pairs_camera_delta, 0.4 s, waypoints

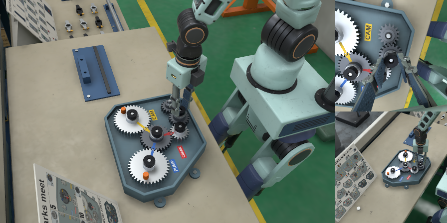R 39 -16 980, -7 65 76, 71 -50 49, 31. Base. Camera 828, 7 -65 -75

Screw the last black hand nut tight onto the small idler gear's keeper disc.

rotation rx=-0.1 ry=-0.1 rz=+0.0 grip=+15
